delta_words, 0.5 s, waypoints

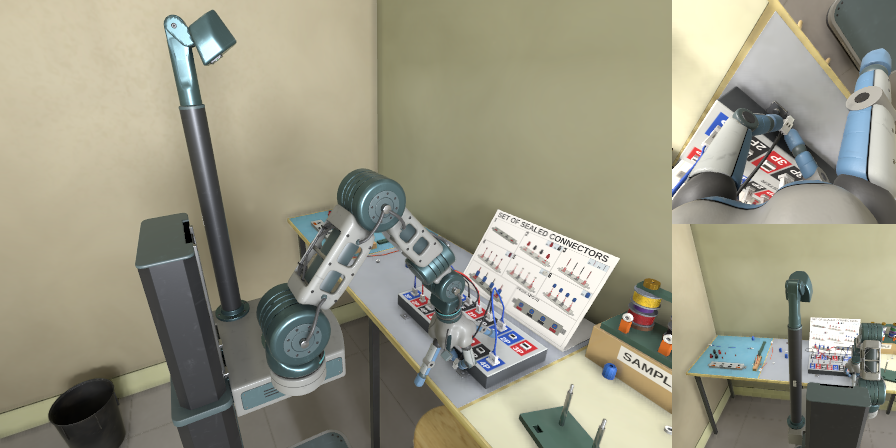R 274 702 710, 24 97 10, -41 0 91, 10, tips 0 -14 157, 118 0 143, 0 14 158, -116 0 144. Base. Camera 731, -2 40 92, 100 5 0

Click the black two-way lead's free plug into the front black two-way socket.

R left 3 down 2 near 1 tipaway 0 close 10t500503499i498500502m500495497r505500504 B500500500
